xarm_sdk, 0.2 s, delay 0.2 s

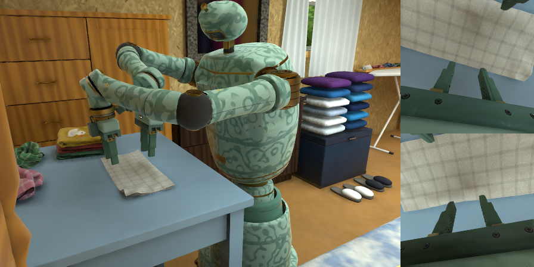R 462 38 881, 8 0 -100, 6 -100 1, 45. L 575 44 883, -8 0 -100, -7 100 1, 44. Base. Camera 748 876 1204, -47 -83 -30, -87 50 -1
right.set_servo_cartesian([461.5, 38.1, 881.3, 179.5, -4.8, 3.6])
right.set_gripper_position(345)
left.set_servo_cartesian([574.7, 44.2, 882.6, 179.6, -4.6, -176.2])
left.set_gripper_position(342)
base.move(0.0, 0.0, 0.0)

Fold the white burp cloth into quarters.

right.set_servo_cartesian([463.6, 40.7, 879.0, 179.4, -4.8, 0.7])
left.set_servo_cartesian([574.6, 40.8, 880.1, 179.5, -4.7, -179.3])
base.move(0.0, -0.1, 0.0)
